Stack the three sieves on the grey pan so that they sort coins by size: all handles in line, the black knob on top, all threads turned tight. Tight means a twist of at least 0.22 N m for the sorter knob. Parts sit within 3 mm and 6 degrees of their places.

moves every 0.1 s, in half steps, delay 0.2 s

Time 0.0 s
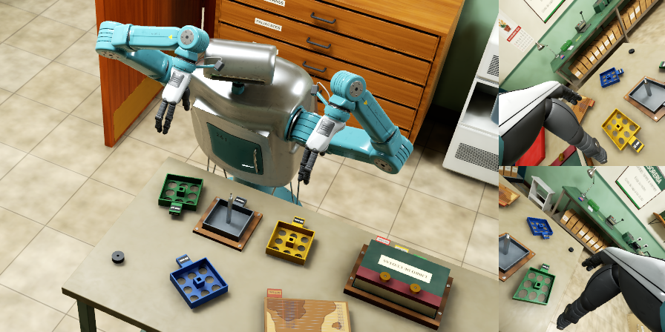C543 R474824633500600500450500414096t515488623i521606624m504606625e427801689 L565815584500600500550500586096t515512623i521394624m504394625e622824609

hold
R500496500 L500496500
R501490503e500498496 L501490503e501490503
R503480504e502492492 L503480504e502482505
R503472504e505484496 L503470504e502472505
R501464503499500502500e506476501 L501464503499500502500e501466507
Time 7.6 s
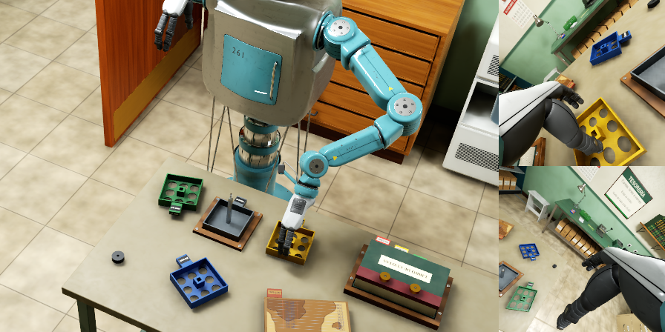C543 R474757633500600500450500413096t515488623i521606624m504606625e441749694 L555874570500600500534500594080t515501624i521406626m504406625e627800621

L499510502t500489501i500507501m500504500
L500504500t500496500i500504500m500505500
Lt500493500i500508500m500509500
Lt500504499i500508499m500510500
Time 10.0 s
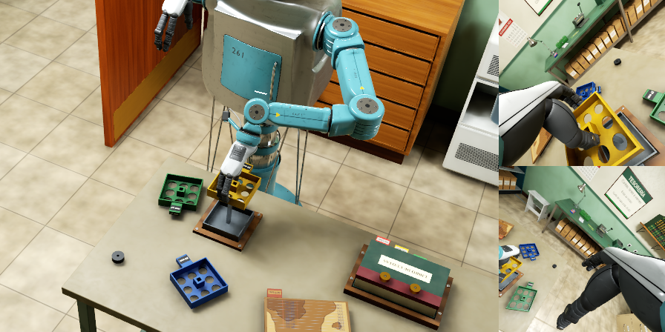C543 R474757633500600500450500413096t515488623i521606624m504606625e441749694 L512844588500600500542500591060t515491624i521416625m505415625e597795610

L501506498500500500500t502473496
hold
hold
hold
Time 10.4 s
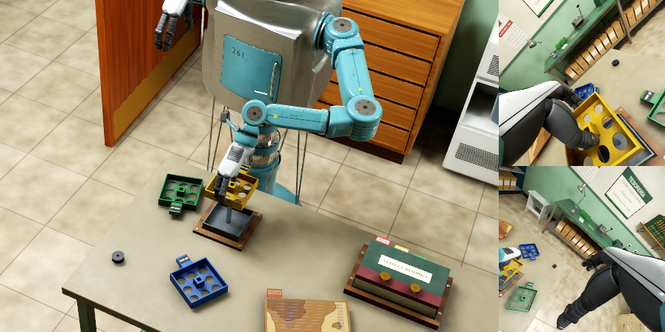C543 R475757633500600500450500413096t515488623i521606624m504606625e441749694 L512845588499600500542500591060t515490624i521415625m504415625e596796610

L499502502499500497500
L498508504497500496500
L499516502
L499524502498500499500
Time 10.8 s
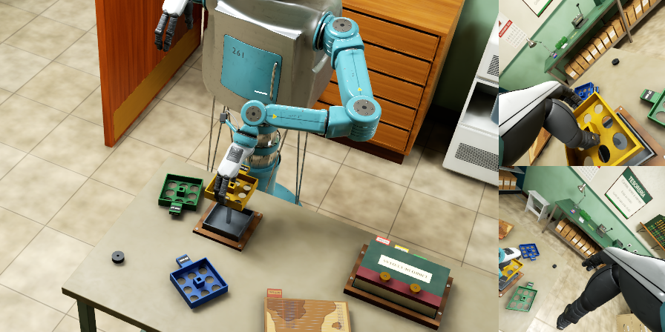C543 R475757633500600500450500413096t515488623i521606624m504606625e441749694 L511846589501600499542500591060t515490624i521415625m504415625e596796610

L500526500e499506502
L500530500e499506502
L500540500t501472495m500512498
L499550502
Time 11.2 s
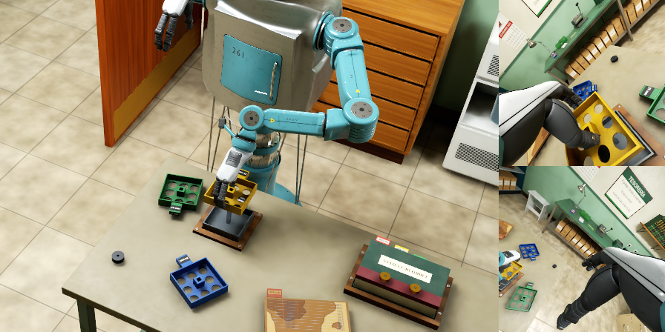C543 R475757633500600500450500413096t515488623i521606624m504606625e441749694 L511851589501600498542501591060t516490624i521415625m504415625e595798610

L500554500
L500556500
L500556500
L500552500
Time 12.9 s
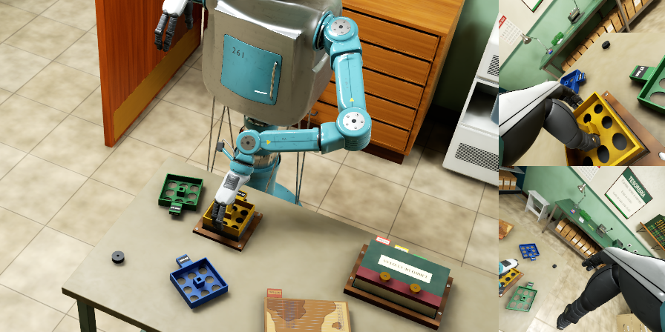C543 R475757633500600500450500413096t515488623i521606624m504606625e441749694 L512872589501600498542501591066t515493624i521412626m504412625e594808613

Lt500504500i500499500m500498500
hold
L500492500t500499500
L500478500e501484494
L500456500e503472490
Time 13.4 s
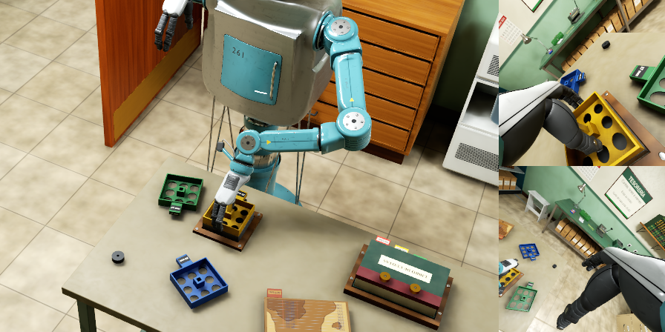C543 R475757633500600500450500413096t515488623i521606624m504606625e441749694 L512872589501600498542501591076t515499624i521408626m504408625e594808613

L500432500
L500414500
L500410500
L500422500
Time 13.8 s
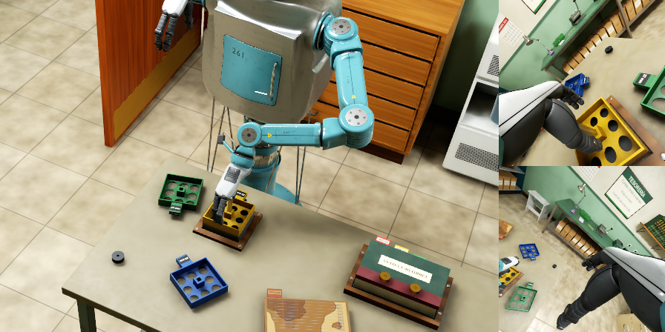C543 R474757633500600500450500413096t515488623i521606624m504606625e441749694 L511863589501600498542501591075t515499624i521409626m504408625e594803611

L500446500
L500470500
hold
L500498500
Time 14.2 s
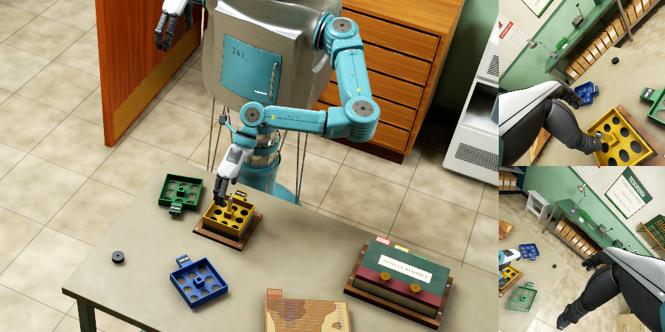C543 R475757633500600500450500413096t515488623i521606624m504606625e441749694 L512847589501600498542501591075t515499624i521409626m504408625e595797610

hold
hold
B501502497
B503509487
B506519473
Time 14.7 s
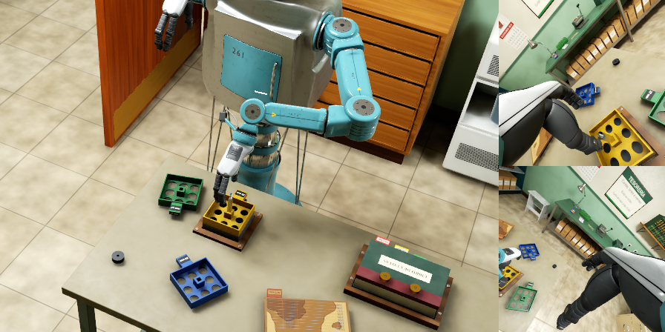C543 R474757633500600500450500414096t515488623i521606624m504606625e441749694 L511845589501600498542501591075t515499624i521409626m504408625e595796610

B510529459
B513538448
B516544439
B518547433
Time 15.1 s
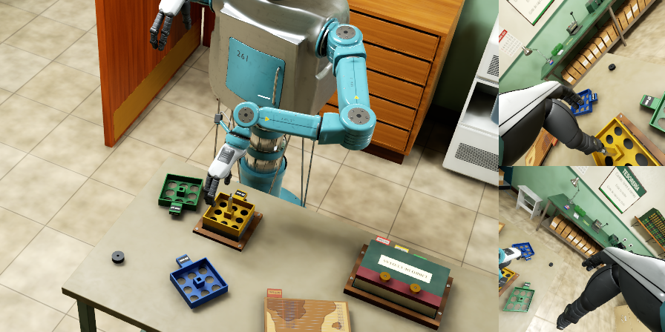C543 R472757633500600500442500419096t515488623i521606624m504606625e444749696 L505845585501600498551501586075t515499624i521409626m504408625e591796600

B519549430
B519549429
B518547432
B516544438
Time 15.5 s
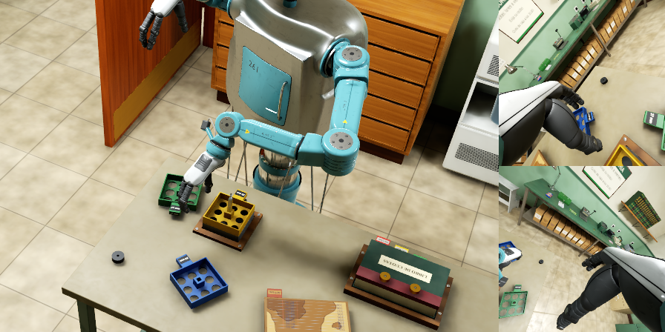C543 R468757632500600500428500431096t515488623i521606624m504606625e452749699 L491845579501600498566501575075t515499624i521409626m504408625e577796576

B514538446
B511530457
B508521469
B504511483
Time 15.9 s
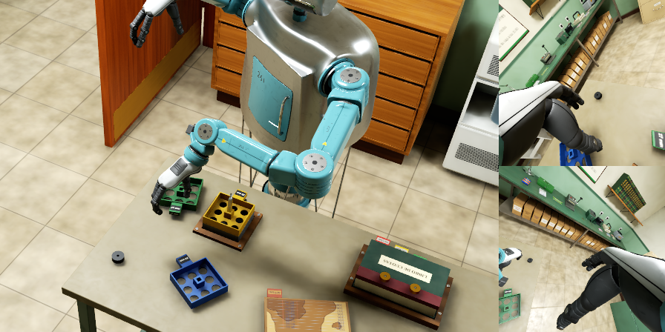C543 R463757631500600500415500448096t515488623i521606624m504606625e461749701 L475845575500600498580501560075t515499624i521409626m504408625e560796555

hold
hold
hold
hold
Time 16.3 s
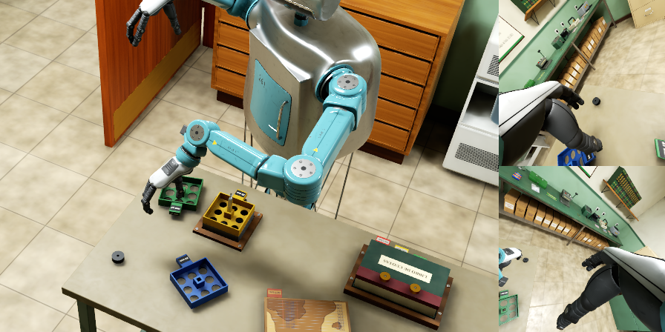C543 R462757632500600500413501451096t515488623i521606624m504606625e464749701 L471845575500600498583501556075t515499624i521409626m504408625e553796550

hold
hold
hold
L504504493t500502500i500497500m500498500
L508510484
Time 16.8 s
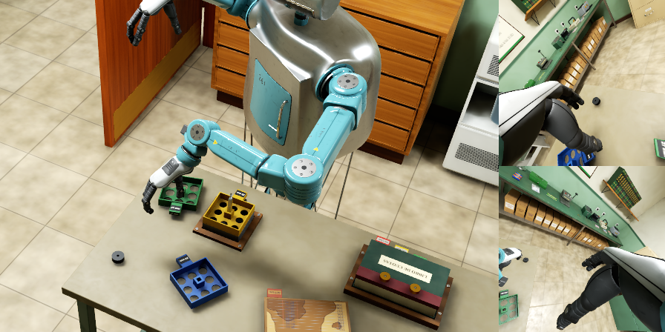C543 R462757632500600500413500451096t515488623i521606624m504606625e464749701 L471845575500600498583501556075t515499624i521409626m504408625e553796550

L520524461
L531538439500502500500
L542550418503502499500
L547556407
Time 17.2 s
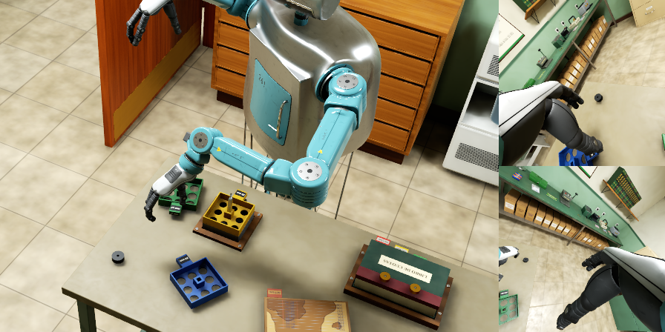C543 R462757632500600500413500451096t515488623i521606624m504606625e464749701 L474849569500600498583501556079t515500624i521406626m504406625e557797549

L550558402502502501500e573502484
L549556404
L545552413
L536550429502502501500
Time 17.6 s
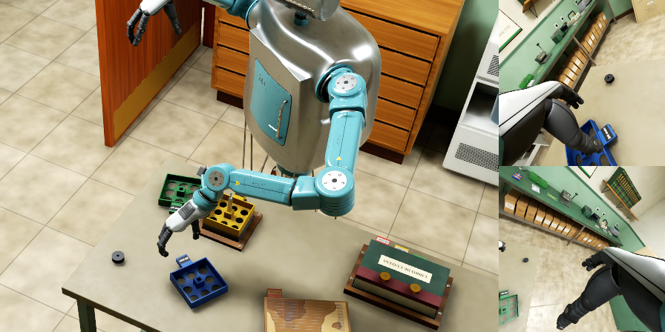C543 R462757632500600500413500451096t515488623i521606624m504606625e464749701 L484861549500600499584500555080t515501624i521406626m504406625e572799544

L524536454
L513520475500500500500
L505508491
L501504498
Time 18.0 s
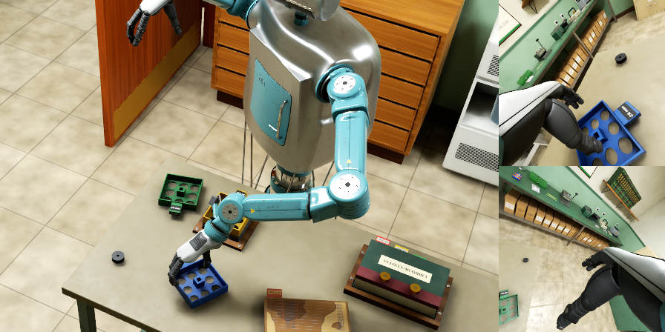C543 R462757632500600500413500451096t515488623i521606624m504606625e464749701 L490870536500600500584500554080t515501624i521406626m504406625e581800544

hold
hold
hold
L499516502
L499532502t500499500i500501500m500501500
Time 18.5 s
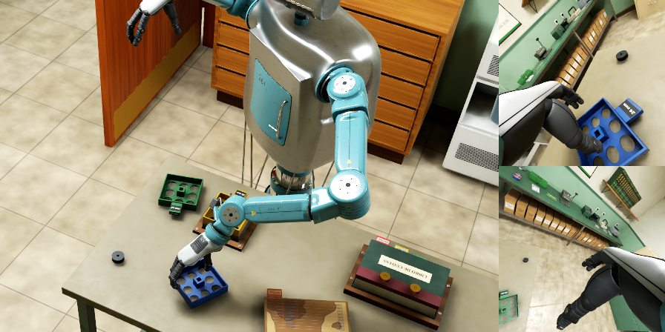C543 R462757632500600500413500451096t515488623i521606624m504606625e464749701 L491871535500600500584500554080t515501624i521406626m504406625e581801544

L500536500t500496500i501500500
L501532498t501491501i500503500m500503500
L500520500t500498500
L502512501t500495500
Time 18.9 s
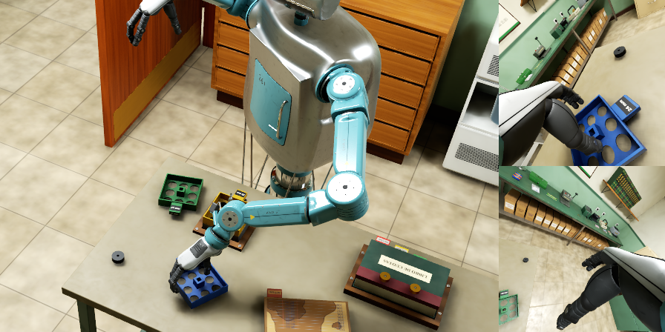C543 R462757632500600500413500451096t515488623i521606624m504606625e464749701 L491876535500600500584500554078t515499624i521406626m504407625e580803544

L500504500t500487500i500508501m500505500
Lt500497500i500503500
Lt500503500i500507499m500509500
Lt500495500i500501500m500502500
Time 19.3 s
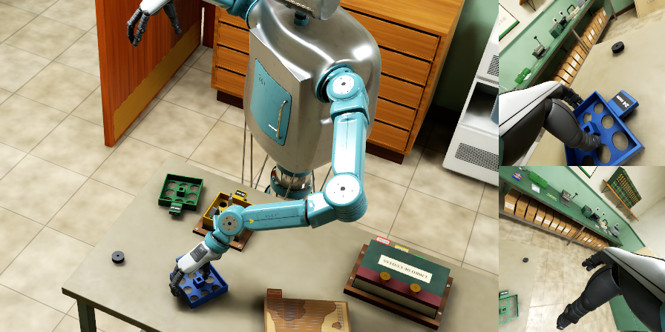C543 R462757632500600500413500451096t515488623i521606624m504606625e464749701 L491879536500600500584500554067t515492625i521410626m504410625e580804545

Lt501480498i500506500m500503499
Lt502466494i500512500m500505499
Lt502470494i499516499m500509498
L500498500t502470493i499520498m500514498
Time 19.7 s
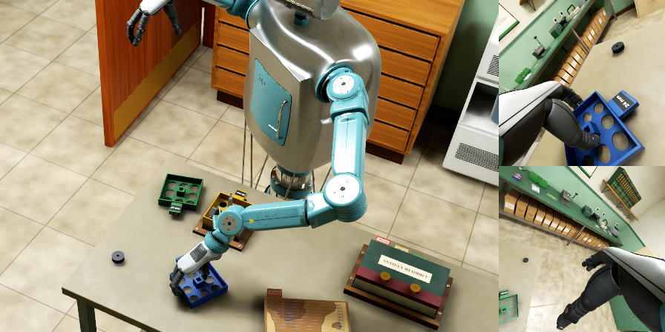C543 R462757632500600500413500451096t515488623i521606624m504606625e464749701 L491879535500600500584500554062t515490625i521413626m504413625e580804545

L502486501t502471494i499521498
L502468505
L505440521500508500500e518468491
L510414541500520500500e530456489
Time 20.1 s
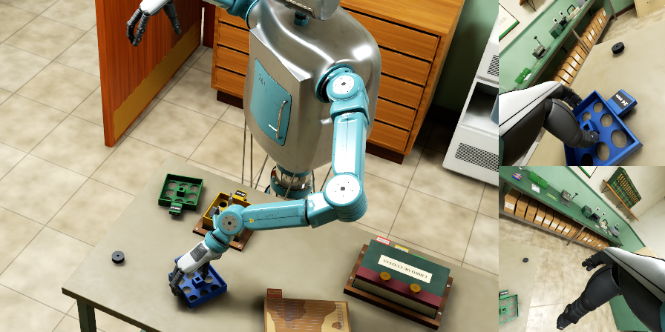C543 R462757632500600500413501451096t515488623i521606624m504606625e464749701 L491878536500600500584500554060t516487625i521413626m503412625e580804545

L523400565500532500500e543456490
L531400590501544498500e546460494
L532402604501550498500e538462497
L532410608501552498500e530466498
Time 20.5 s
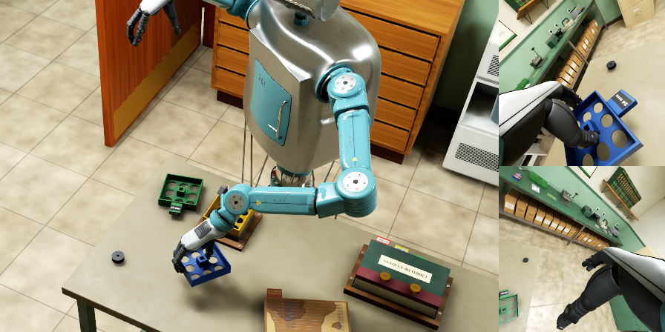C543 R462757632500600500413501451096t515488623i521606624m504606625e464749701 L493861544499600499590501543060t516488625i520413626m503413625e586796543

L534438609501552498500e521478499
L535466608503552499500e513490500
L535488608503552499500t501470493i500519498e503494499
L533500607501552498500e492502498
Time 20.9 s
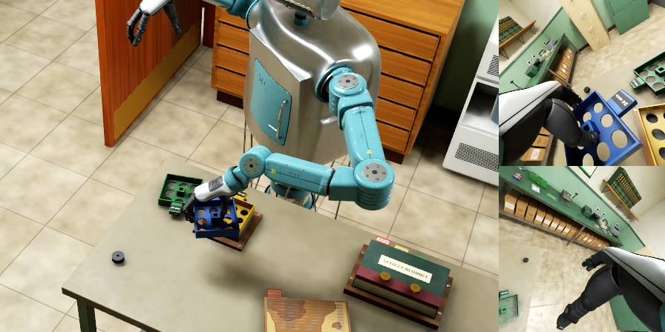C543 R462757632500600500413501451096t515488623i521606624m504606625e464749701 L500843566500600499600500507060t516488625i520413626m503413625e593790542

L531512599501548498500e485510499
L527520583503540499500e482510500
L517518554503526499500t500471494i500517499m501512498
L508510529500514500500
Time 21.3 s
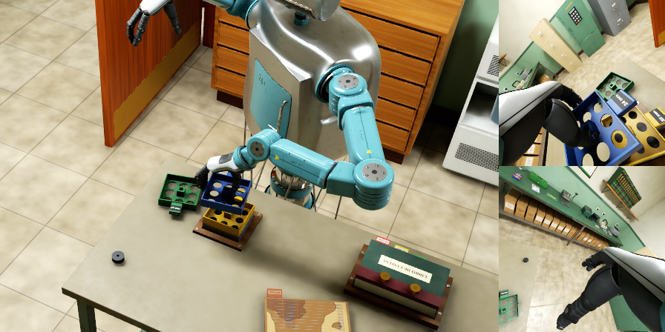C543 R462757632500600500413500451096t515488623i521606624m504606625e464749701 L508843588500600499595500470060t515488624i521413625m503413625e592790542

L503506511t500473495m501511499
L501504503t501473495i500516499
hold
Lt502474495
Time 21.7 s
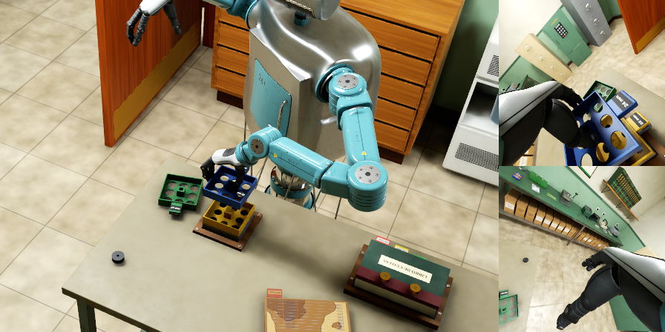C543 R462757632500600500413501451096t515488623i521606624m504606625e464749701 L510846596500600499591500458060t514488624i521413626m504413625e589791542

hold
hold
L503504499502498501500
L505510498501496503500
L505518498
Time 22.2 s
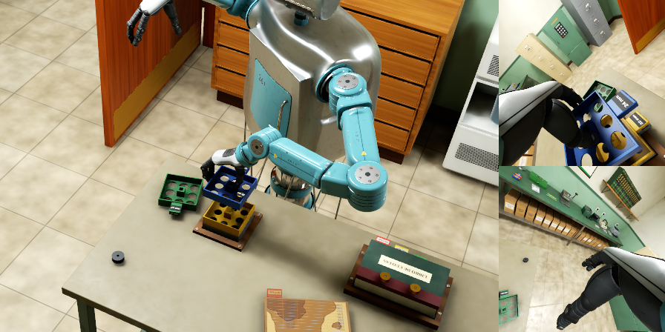C543 R462757632500600500413500451096t515488623i521606624m504606625e464749701 L510846596500600500591500458060t514488624i522413626m504412625e589791542

L504524502
L502528501
L500530500
L500538500
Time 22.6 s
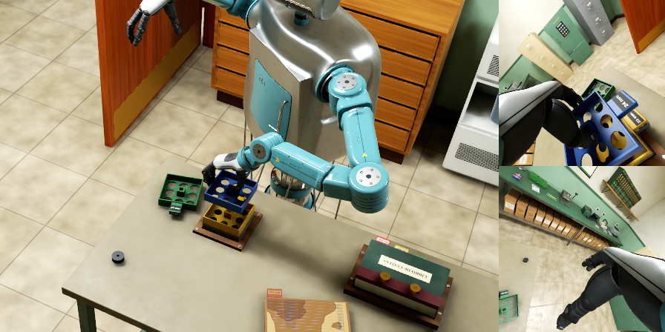C543 R462757632500600500413500451096t515488623i521606624m504606625e464749701 L511850596499600500591501459060t514488624i522413626m504412625e591793542

L500548500t503474495i499516499
L500552500
L500550500
L500534500
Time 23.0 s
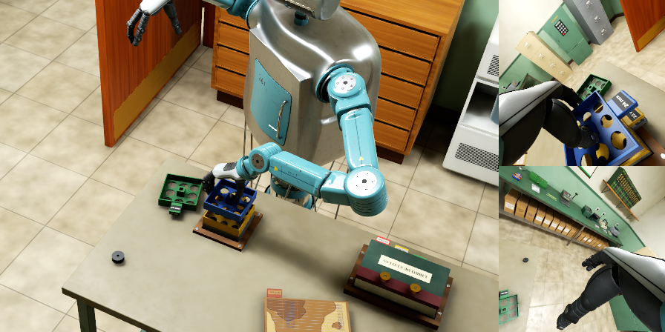C543 R462757632500600500413500451096t515488623i521606624m504606625e464749701 L511859596499600500591501459060t515488624i521413626m504413625e590796543

L500516500
L499506502
hold
hold
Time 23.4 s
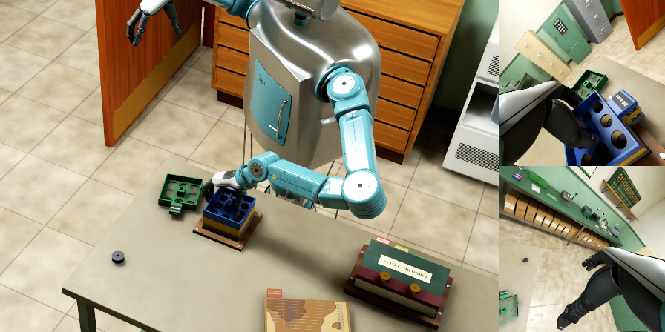C543 R462757632500600500413500451096t515488623i521606624m504606625e464749701 L511866596499600500591501459060t515488624i521413626m504413625e590800543

L500502500t501486499i500508500m500506499
Lt500499500i500500501m500501500
Lt500501500i500499500m500499500
Lt500501500i500498500m500498500
Lt500501500i500498500m500498500
Lt500502500i500497500m500497500
Lt500510500i500494500m500493500
Lt500508500i500496500m500495500
